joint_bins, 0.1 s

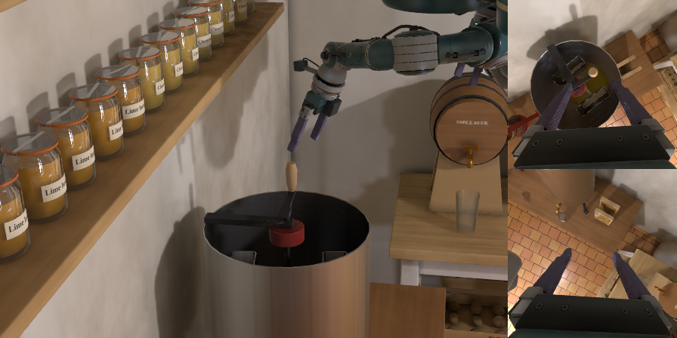R joints 82 28 -71 120 -94 89 23, 283 -6 1462, 9 31 -95, 93 -37 -4, 80. L joints 55 105 -68 108 83 -55 -151, 297 479 1403, 38 14 -91, 34 -94 0, 80. Torso joints 1014. Camera -1153 1504 2104, 78 -48 -40, -54 -84 -4

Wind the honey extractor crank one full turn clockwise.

done
